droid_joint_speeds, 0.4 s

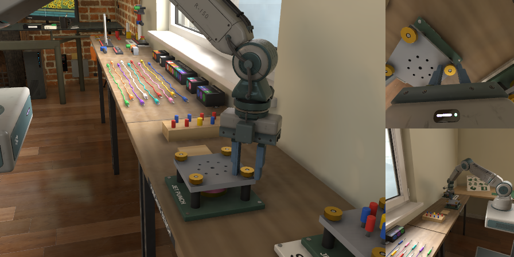R joints 10 56 -22 79 24 49 -90, 621 -240 76, 0 0 -100, 78 -63 0, 35. Torso joints 529. Base. Camera 327 -883 428, 25 90 -35, 96 -26 2

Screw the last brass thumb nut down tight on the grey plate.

[0.00, 0.00, 0.00, 0.00, 0.00, 0.00, -0.02, 0.68, 0.000, 0.000, 0.000, 0.000]
